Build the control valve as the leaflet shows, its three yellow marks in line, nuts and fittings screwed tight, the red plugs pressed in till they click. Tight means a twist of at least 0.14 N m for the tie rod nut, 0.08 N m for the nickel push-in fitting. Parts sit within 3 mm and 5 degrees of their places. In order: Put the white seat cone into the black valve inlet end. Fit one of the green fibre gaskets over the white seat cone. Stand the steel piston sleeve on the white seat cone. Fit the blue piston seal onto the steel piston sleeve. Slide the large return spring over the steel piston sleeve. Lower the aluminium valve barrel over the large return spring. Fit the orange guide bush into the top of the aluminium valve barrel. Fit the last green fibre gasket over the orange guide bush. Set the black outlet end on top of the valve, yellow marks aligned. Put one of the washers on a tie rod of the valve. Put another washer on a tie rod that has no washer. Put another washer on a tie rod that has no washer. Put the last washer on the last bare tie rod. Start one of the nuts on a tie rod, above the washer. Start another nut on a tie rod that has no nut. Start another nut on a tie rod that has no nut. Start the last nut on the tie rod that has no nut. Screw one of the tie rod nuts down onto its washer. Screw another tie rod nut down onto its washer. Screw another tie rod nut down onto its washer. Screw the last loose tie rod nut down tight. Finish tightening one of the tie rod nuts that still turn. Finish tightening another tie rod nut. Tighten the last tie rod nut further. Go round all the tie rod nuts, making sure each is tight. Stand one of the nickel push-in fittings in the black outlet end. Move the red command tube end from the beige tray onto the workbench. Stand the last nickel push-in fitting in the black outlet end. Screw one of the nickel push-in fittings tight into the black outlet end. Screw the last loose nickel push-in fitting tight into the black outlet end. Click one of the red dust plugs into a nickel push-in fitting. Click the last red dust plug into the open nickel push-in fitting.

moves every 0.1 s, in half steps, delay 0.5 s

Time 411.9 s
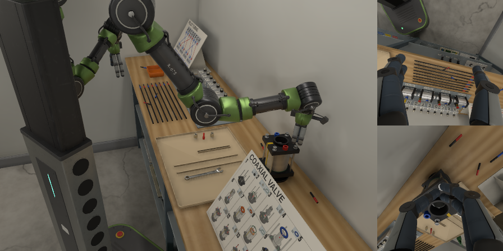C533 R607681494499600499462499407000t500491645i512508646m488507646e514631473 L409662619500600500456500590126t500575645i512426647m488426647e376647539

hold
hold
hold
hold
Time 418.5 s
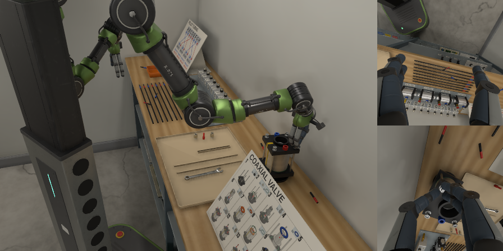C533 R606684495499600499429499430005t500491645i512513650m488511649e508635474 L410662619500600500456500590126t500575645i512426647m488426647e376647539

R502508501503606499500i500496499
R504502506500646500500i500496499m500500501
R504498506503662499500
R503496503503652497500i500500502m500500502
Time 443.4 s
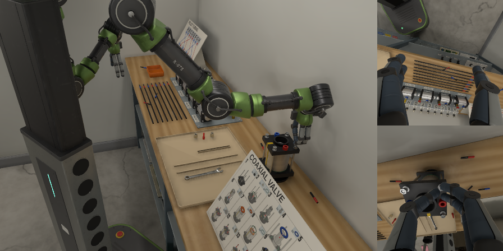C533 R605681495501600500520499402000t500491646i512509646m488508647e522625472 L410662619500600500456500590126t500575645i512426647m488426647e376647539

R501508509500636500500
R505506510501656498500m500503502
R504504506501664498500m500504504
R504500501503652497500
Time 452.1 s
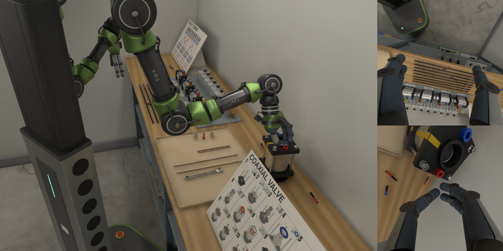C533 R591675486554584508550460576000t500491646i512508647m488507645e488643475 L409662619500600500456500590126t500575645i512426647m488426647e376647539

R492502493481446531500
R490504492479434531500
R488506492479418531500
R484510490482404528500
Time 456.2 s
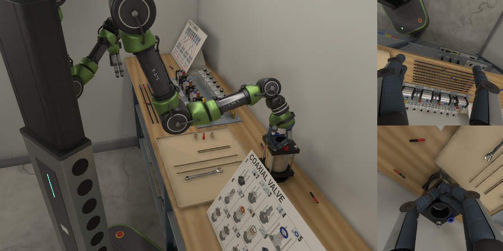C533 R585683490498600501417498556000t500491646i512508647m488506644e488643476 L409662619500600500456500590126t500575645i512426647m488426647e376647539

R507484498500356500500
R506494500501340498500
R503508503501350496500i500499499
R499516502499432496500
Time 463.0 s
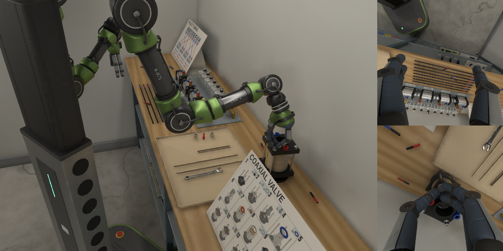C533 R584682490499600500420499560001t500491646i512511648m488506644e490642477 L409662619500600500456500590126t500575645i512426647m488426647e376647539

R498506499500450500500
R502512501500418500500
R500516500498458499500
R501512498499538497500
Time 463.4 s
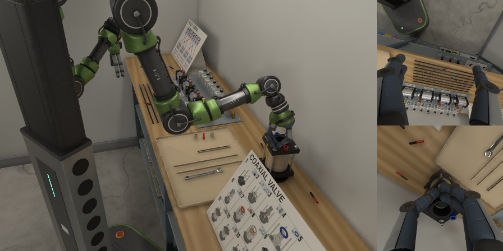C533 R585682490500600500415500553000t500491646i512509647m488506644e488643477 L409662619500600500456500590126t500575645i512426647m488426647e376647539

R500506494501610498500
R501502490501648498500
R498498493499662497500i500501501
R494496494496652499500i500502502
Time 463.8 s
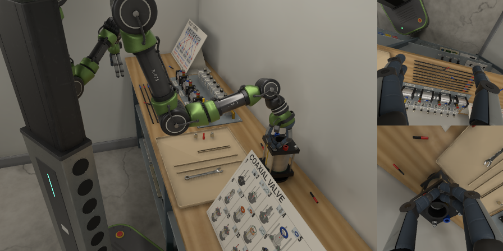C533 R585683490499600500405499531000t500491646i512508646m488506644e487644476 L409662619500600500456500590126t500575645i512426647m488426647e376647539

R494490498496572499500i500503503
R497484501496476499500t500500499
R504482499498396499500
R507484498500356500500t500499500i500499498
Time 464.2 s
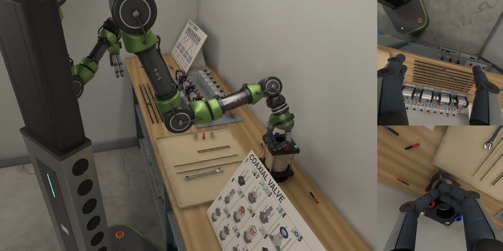C533 R585684490499600501431498572000t500491646i512507646m488507644e490642477 L409662619500600500456500590126t500575645i512426647m488426647e376647539

R504496499501340498500t500500501
R503510503501352496500
R499518502499432496500
R496518501499528496500
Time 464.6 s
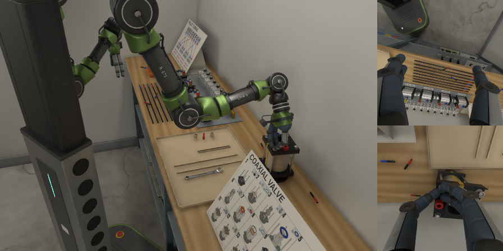C533 R584683490499600500458499591000t500491645i512509648m488507644e496640480 L410662619500600500456500590126t500575645i512426647m488426647e376647539

R498508495499606497500i500500501
R501502492501648498500i500501501
R498500493499664497500t500500499i500502502
R494496494497654497500i500504503
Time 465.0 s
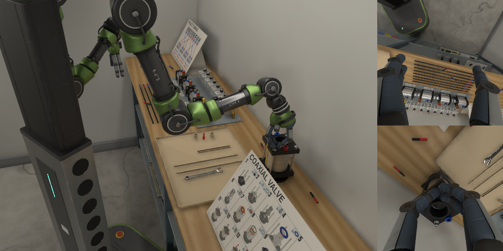C533 R585683490498600500406498533000t500491646i512508646m488506644e488643476 L409662619500600500456500590126t500575645i512426647m488426647e376647539

R494492498496572499500i500504503
R497486501498476499500i500505503
R504484499498396499500i500504500
R507484498500356500500i500500498
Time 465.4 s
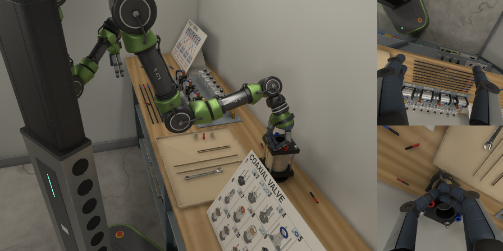C533 R584684490499600501431498572000t500491646i512507646m488505643e490642477 L409662619500600500456500590126t500575645i512426647m488426647e376647539

R505496498499340497500i500498498
R501508503499352496500i500497499
R497516501499432496500
R496518501499528496500
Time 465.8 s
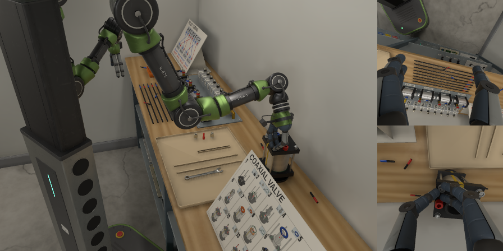C533 R584683490499600501458499591000t500491645i512511649m488506644e496640480 L410662619500600500456500590126t500575645i512426647m488426647e376647539

R498510495501606498500
R501502492501646498500
R498500493498664499500
R496496494496654499500t500500501
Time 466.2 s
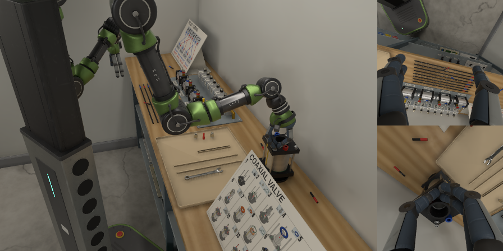C533 R585683490498600500406499534000t500491645i512509647m488506644e488643476 L409662619500600500456500590126t500575645i512426647m488426647e376647539

R494490498496572499500
R497484501498476499500t500501502
R503482499498396499500t500501501
R507484498500356500500t500500499i500500499
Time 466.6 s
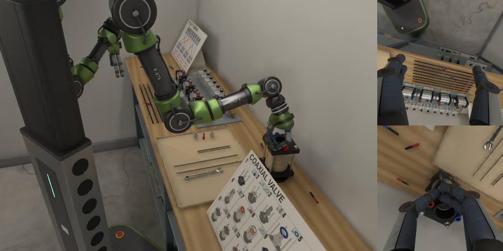C533 R584684490499600501423499564000t500491645i512508647m488505642e490642477 L409662619500600500456500590126t500575645i512426647m488426647e376647539

R504496499501340498500t500500499i500500499
R503508503499352496500
R499516502499432496500
R496518501499528496500i500500501
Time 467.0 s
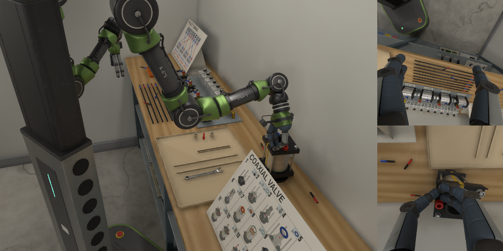C533 R584683489499600501458499591000t500491647i512508647m488506644e496640480 L410662619500600500456500590126t500575645i512426647m488426647e376647539

R498510495501606498500
R499502491501646498500
R498500493498662499500
R494496494496652499500t500500499i500501500
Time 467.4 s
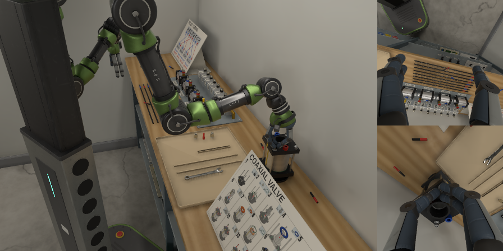C533 R585683490498600500406498534000t500491646i512508646m488506644e488643476 L409662619500600500456500590126t500575645i512426647m488426647e376647539

R494492498496572499500i500502501
R498486499496476499500
R503484499498398499500
R505484498500356500500t500500501i500501500
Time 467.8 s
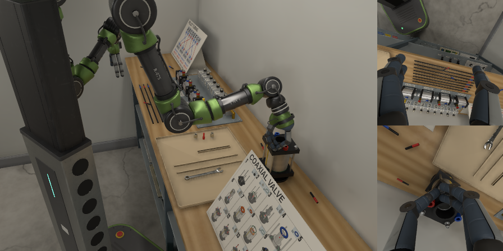C533 R584684490499600501431498572000t500491646i512507647m488505643e490642477 L409662619500600500456500590126t500575645i512426647m488426647e376647539

R504496499501342498500i500499499
R503508503501352496500
R499516504499432496500
R496518501499528496500
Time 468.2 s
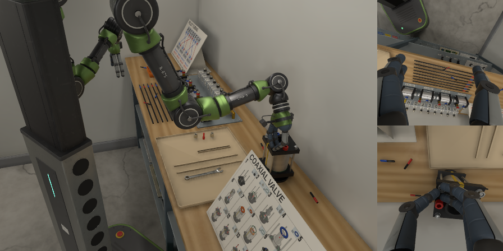C533 R585683489499600500457499591000t500491645i512509647m488506644e496640480 L410662619500600500456500590126t500575645i512426647m488426647e376647539

R498510495499606497500
R501502492501646498500
R498500493498662499500t500500499
R494496494498652499500
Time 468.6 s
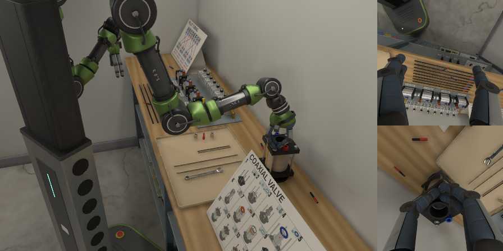C533 R585682490498600500409498541000t500491646i512509647m488506644e488643476 L409662619500600500456500590126t500575645i512426647m488426647e376647539

R492490497496572499500
R497484501498476499500t500501499i500501501
R502482501498396499500i500502502
R507484498500356500500t500500501
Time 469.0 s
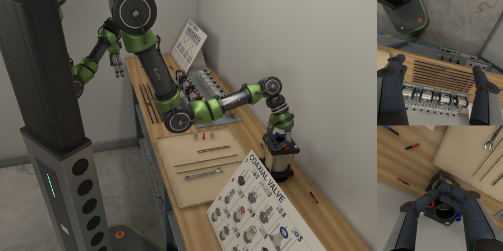C533 R585684490499600501431499572000t500491646i512508646m488505643e490642477 L409662619500600500456500590126t500575645i512426647m488426647e376647539

R504496499499340497500i500500501
R503508503499352496500i500499499
R499516504499432496500
R496518501499528496500
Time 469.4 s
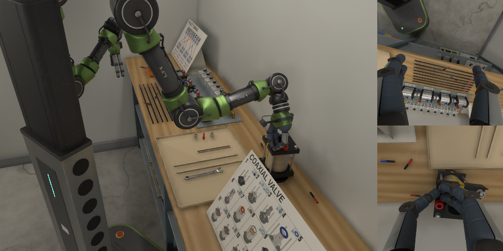C533 R584683489499600501458499591000t500491645i512508647m488506644e496640480 L410662619500600500456500590126t500575645i512426647m488426647e376647539

R498510495501606498500
R501502490501646498500
R496500492498664499500t500500499
R493498496496654499500
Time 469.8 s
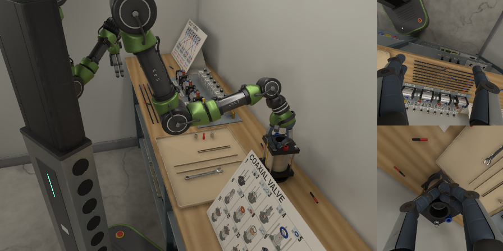C533 R585683490498600500406499533000t500491646i512508647m488506644e488643476 L409662619500600500456500590126t500575645i512426647m488426647e376647539

R497490497496572499500i500501501
R501482496498476499500
R501484498498396499500
R497488501500364500500i500499499
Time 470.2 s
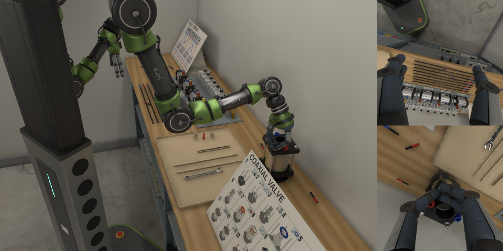C533 R584684490499600501423499564000t500491646i512508646m488505642e490642477 L409662619500600500456500590126t500575645i512426647m488426647e376647539

R495494502499390497500i500497498
Ri500498499
hold
R500500500501490498500i500501500
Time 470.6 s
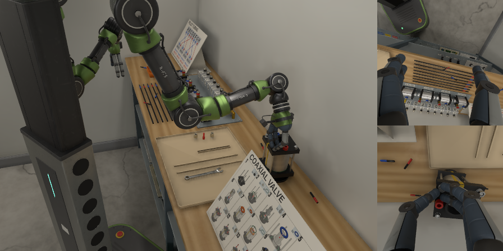C533 R585683489499600501458499591000t500491645i512510648m488506644e496640480 L410662619500600500456500590126t500575645i512426647m488426647e376647539

hold
hold
hold
R498504499500450500500
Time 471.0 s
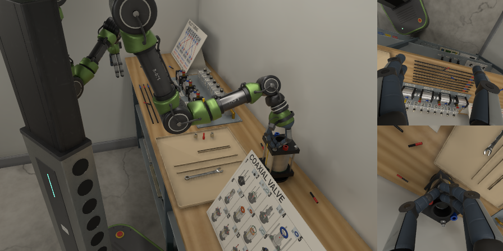C533 R584682490499600500418499557000t500491645i512508646m488506644e489643477 L409662619500600500456500590126t500575645i512426647m488426647e376647539

R502510501500418500500
R502516501500458500500
R501514498501538498500
R500508494501610498500
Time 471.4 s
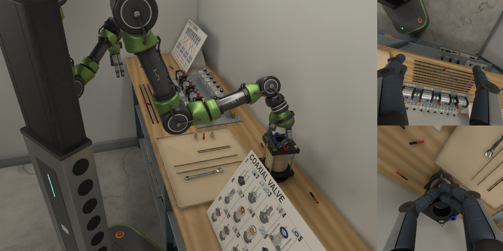C533 R585682490500600500415500553000t500491645i512508646m488506644e488643476 L410662619500600500456500590126t500575645i512426647m488426647e376647539

R501502492501648498500
R498500493498662499500t500500501
R496496494496652499500t500501501
R494490498496572499500t500501502i500500501
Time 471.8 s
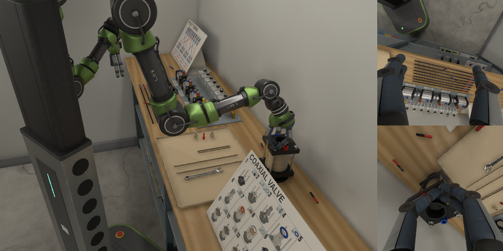C533 R585684490499600500405499530000t500491645i512508646m488506643e486644475 L409662619500600500456500590126t500575645i512426647m488426647e376647539

R497484501496476499500t500502501
R502482501498396499500t500502500i500500502
R507484498500356500500t500502498
R504496499501340498500t500500499i500499500
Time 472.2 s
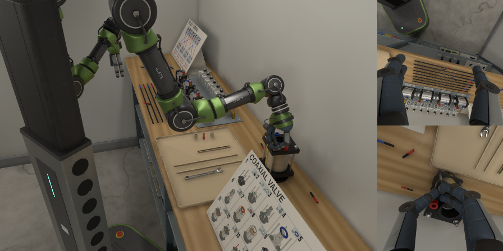C533 R584684490499600502439498579000t500490645i512508646m488505643e492641478 L409662619500600500456500590126t500575645i512426647m488426647e376647539

R504508501499352496500t500499499
R499516502499432496500t500498500i500500499
R496518499499528496500
R498510495501606498500
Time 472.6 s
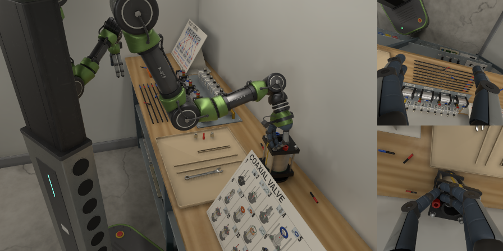C533 R584683490499600501442499581000t500492647i512508648m488506644e494641479 L410662619500600500456500590126t500575645i512426647m488426647e376647539

R501504492501646498500
R498500493499664497500i500502500
R495496496496654499500i500503500
R494492498496572499500t500501500i500504501
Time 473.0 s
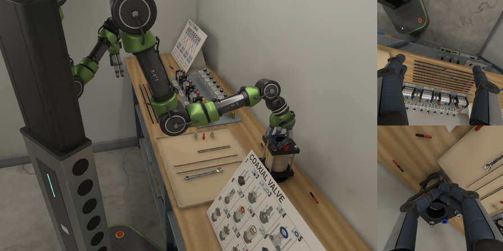C533 R585684490499600500405499530000t500491645i512508647m488506643e486644475 L409662619500600500456500590126t500575645i512426647m488426647e376647539

R497486501496476499500
R503482499498396499500i500501501
R505482498500356500500i500498500
R505496498499340497500
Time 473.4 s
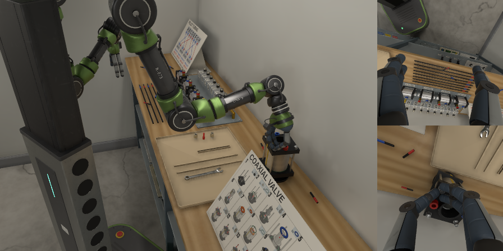C533 R584684489499600502448498585000t500491646i512507646m488505643e493641478 L409662619500600500456500590126t500575645i512426647m488426647e376647539

R501510503499352496500t500499500
R499518502499432496500
R496518501499528496500
R498508495501606498500
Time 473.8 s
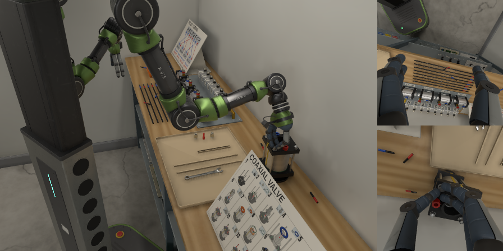C533 R585683490499600501450499587000t500491646i512511647m488506644e494641479 L410662619500600500456500590126t500575645i512426647m488426647e376647539

R501504492501648498500
R498500493498664499500t500501500
R496496494496654499500
R494490498496572499500t500502499
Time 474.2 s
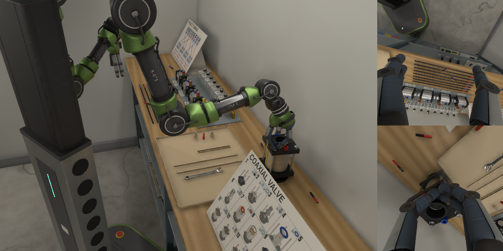C533 R585684490499600500405499530000t500491646i512508647m488506643e486644475 L409662619500600500456500590126t500575645i512426647m488426647e376647539

R496484501498474499500t500503499
R502482501498396499500
R507484498500356500500t500501500
R504496499499340497500t500499500
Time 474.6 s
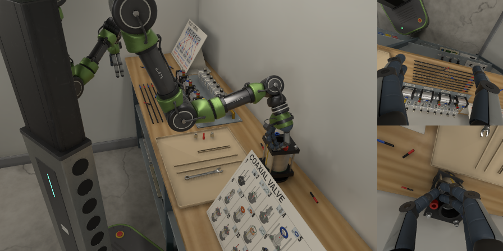C533 R584684489499600502448498586000t500490646i512508647m488505643e492641478 L409662619500600500456500590126t500575645i512426647m488426647e376647539

R503508503499352496500t500498501
R499516502499432496500
R496518499499528496500
R498510495501606498500
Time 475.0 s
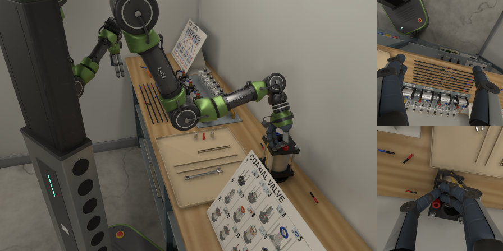C533 R584683490499600501442499581000t500493645i512508647m488506644e494641479 L410662619500600500456500590126t500575645i512426647m488426647e376647539

R499504491501646498500
R498500493498664499500t500500499
R494498494496654499500i500501500
R494492498496572499500
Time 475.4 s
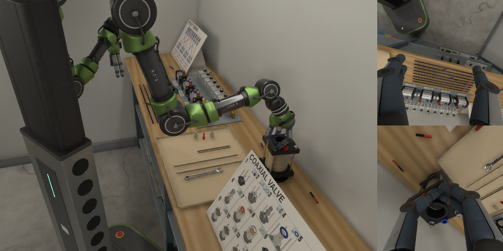C533 R585684490499600500405499530000t500491646i512508647m488506643e486644475 L409662619500600500456500590126t500575645i512426647m488426647e376647539

R498486499498476499500i500502500
R503482499498396499500
R505484498500356500500i500501500
R504496499499340497500i500499500
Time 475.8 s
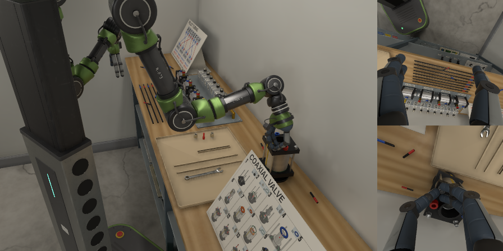C533 R584684489499600502448498585000t500491645i512508647m488505643e492642478 L409662619500600500456500590126t500575645i512426647m488426647e376647539

R501510503499352496500t500500501
R499518502499434496500
R496518501499528496500
R498508495501606498500
